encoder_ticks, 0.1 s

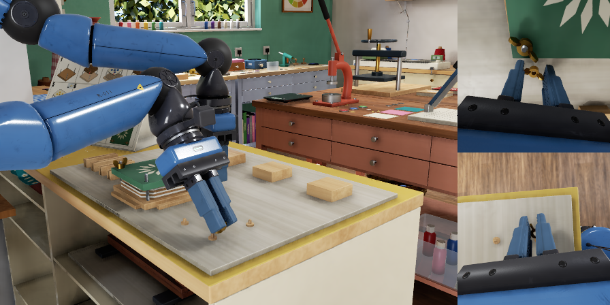R joints -14 3 95 -37 -101 -88, 462 -255 894, 7 -60 -80, -99 -12 0, 13. L joints -27 45 37 0 -82 14, 607 -50 889, 0 0 -100, 21 98 0, 30. Torso joints 762. Base. Camera 78 -758 1163, 60 76 -25, 78 -63 -2
1883,2085,3124,1622,902,1041,13,1745,2556,2471,2051,1116,2210,30,762,0,0,2048

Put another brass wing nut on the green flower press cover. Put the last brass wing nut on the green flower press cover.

1847,2061,3177,1620,914,977,0,1751,2528,2555,2051,1060,2299,0,762,0,0,2048
